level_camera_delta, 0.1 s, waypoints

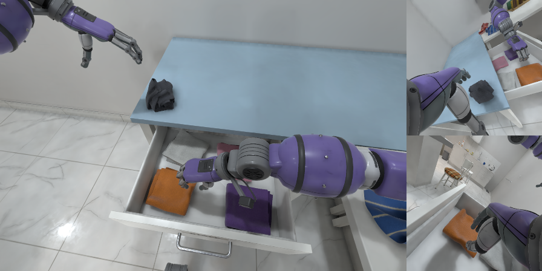R -27 499 176, -15 99 3, -98 -15 15, 30, tips 15 24 124, 21 69 125, 4 70 125, -12 70 121. L -261 282 453, 1 100 0, -99 1 -11, 96, tips 15 28 114, 21 -123 113, 4 -125 113, -13 -122 112. Base. Head 9 54. Camera 1267, 0 81 58, 100 0 0

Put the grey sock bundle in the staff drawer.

R535430505500498500501t500500500i500500500m499500500r499499501 L534506511500499501500t500498501i500505504m500506506r500504502 B501500500
